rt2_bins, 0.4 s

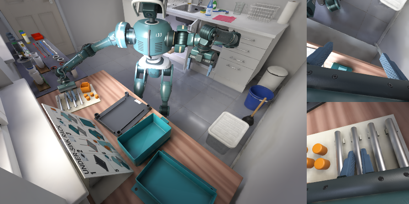R 486 -489 26, 52 48 -71, 68 -73 0, 16. L 359 330 283, -1 0 -100, 43 90 0, 110. Base. Camera 1102 201 742, -69 -12 -71, -18 98 0

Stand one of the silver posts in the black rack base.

0 130 133 149 115 127 139 255 128 128 128 128 128 128 0 128 128 128
